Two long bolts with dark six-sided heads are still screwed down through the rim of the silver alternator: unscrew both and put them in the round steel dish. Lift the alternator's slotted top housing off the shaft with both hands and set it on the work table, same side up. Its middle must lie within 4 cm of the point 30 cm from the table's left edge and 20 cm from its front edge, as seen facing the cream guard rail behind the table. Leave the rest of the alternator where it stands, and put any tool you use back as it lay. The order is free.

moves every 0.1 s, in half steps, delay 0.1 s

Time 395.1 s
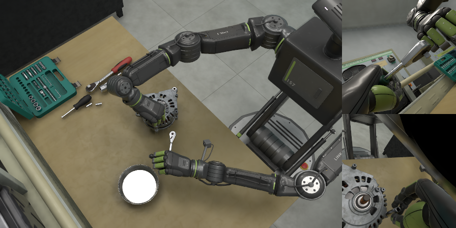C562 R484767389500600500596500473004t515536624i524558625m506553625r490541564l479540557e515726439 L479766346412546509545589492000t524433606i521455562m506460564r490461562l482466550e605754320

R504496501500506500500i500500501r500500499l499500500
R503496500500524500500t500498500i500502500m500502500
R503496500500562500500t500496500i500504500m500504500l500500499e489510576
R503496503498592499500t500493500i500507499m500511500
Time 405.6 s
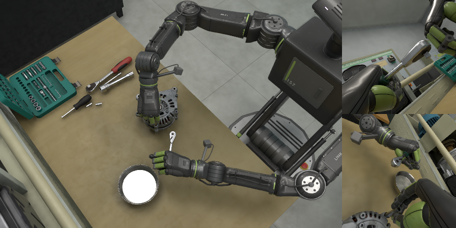C562 R484766389500600500501500400001t515538624i524556626m506552625r490543556l478542551e517728478 L479766346412546509545589492000t524433606i521455562m506460564r490461562l482466550e605754320

R494482513500512500500t501510497
R483486527500516500500i498491497
R469490542500518500500
R460494552500518500500
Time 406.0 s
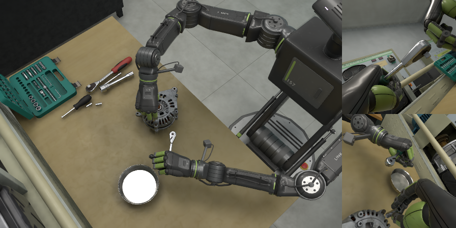C562 R481763393500600500490500400001t515538624i524556626m506552625r490543556l478542551e518727482 L479766346412546509545589492000t524433606i521455562m506460564r490461562l482466550e605754320

R456498557502518501500
R461502551502516501500
R469504542500512500500
R480506528500508500500
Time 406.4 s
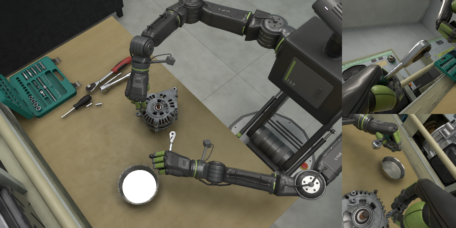C562 R472763404500600500478500402001t515538624i524556626m506552625r490543556l478542551e520728487 L479766346412546509545589492000t524433606i521455562m506460564r490461562l482466550e605754320

R490506515502506501500
R498504506
hold
R503496500499500502500
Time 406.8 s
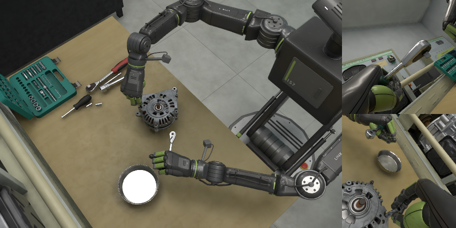C562 R469765407500600501475501403001t515538624i524556626m506552625r490543556l478542551e520728488 L479766346412546509545589492000t524433606i521455562m506460564r490461562l482466550e605754320

hold
hold
R503498500494500498500
R503500500487500497500
